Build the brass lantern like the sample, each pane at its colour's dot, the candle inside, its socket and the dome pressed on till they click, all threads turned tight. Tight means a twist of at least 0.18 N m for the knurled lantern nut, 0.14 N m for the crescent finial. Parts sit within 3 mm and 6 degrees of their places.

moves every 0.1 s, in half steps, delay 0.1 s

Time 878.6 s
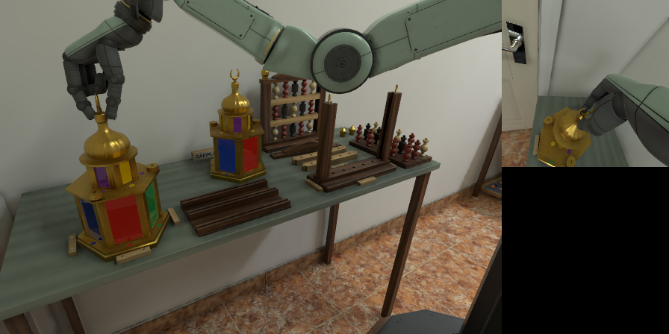C525 R431537387499598481400500505006t516537650i522572650m508554584r487550575e540516388

Rt502496499i499506500
Rt498498500i503504500
Rt491501500i509500500
R500500500t486506500i513495500
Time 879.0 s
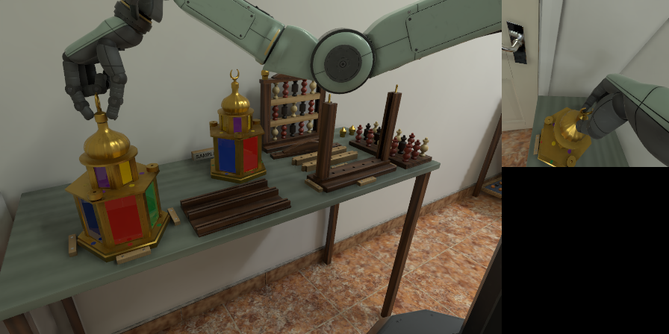C525 R431537387499598481400500505013t518534649i522577650m508554584r487550575e540516388

Rt487508500i512492500
Rt494509500i506492500
Rt503510500i499491499
Rt508511499i494489497
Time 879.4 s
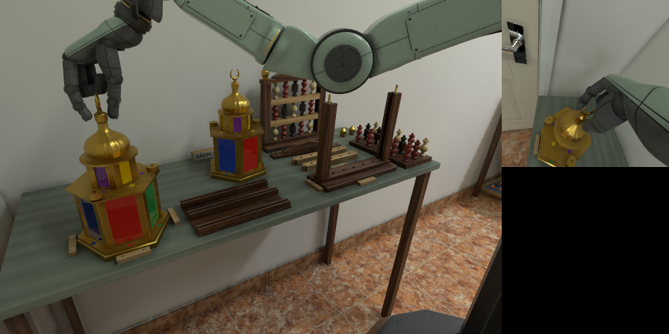C525 R431538387499598481400500505002t503541649i537570650m508554584r487550575e540516388

Rt510511499i494490497
Rt510506500i496494498
Rt511506499i496494497
Ri495494497
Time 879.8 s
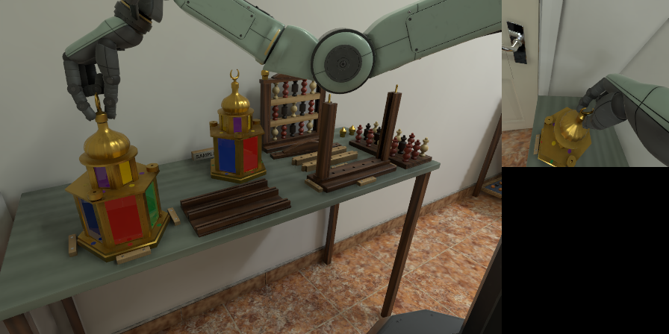C525 R431537387499598481400500505000t506544649i533567650m508554584r487550575e540516388

Rt512507498i495494497
Rt512508498i494493497
Rt513509497i495493497
Rt513510497i495492497
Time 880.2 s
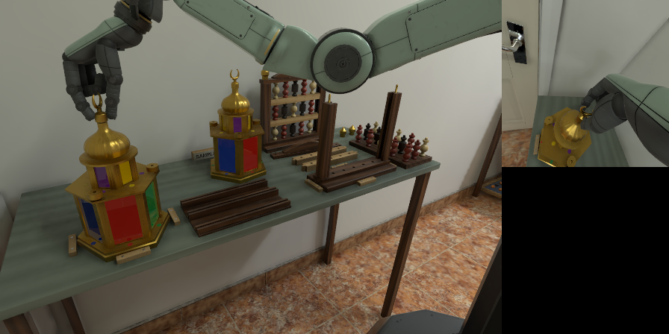C525 R431538387499598481400500505002t510540649i528570650m508554584r487550575e540516388

hold
Rt509513497i498491497
Rt503499499i498504500
Rt502496499i499506500
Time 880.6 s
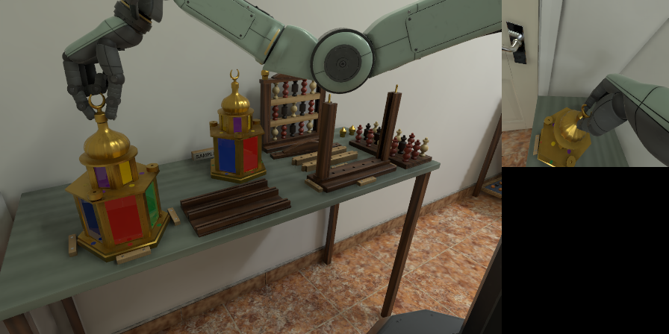C525 R431537387499598481400500505006t517537650i522572650m508554584r487550575e540516388

Rt499497499i501506500
Rt494499500i507502500
Rt488504500i512497500
Rt486507500i513493500
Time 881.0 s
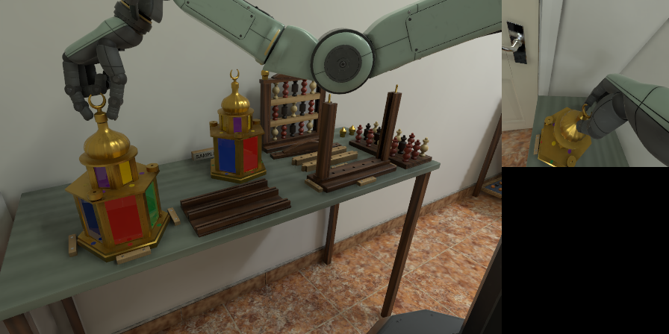C525 R431538387499598481400500505012t517534649i524577650m508554584r487550575e540516388

Rt490508500i508492500
Rt499509500i502492499
Rt507511500i496490498
Rt510511499i494489497
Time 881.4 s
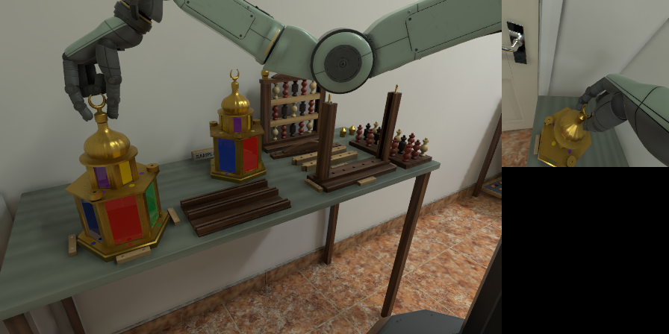C525 R431538387499598481400500505000t503542649i536569650m508554584r487550575e540516388

Rt510507499i495493498
Rt510507499
Rt511507499i496493497
Rt511507498i495494497
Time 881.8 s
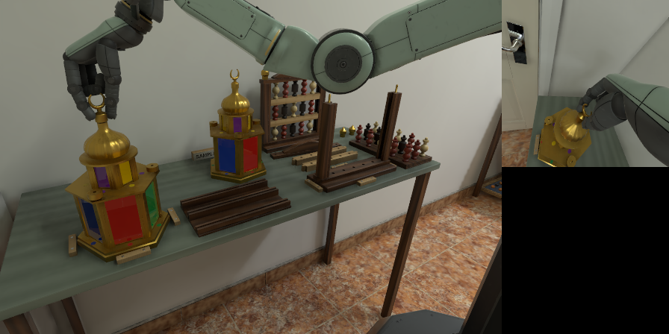C525 R431537387499598481400500505000t507543649i533567650m508554584r487550575e540516388

Rt512508498i494494497
Rt513509497i494493496
Rt512510497i494492497
Rt512511497
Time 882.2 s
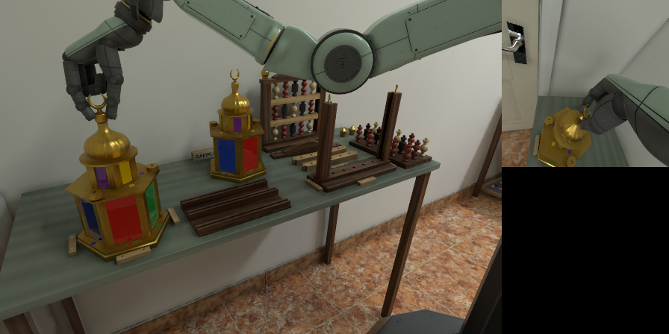C525 R431538387499598481400500504004t511539649i527570650m508554584r487550575e540516388

Ri497491497
Rt505511497i499492497
Rt503504498i500499499
Rt501498499i500505500
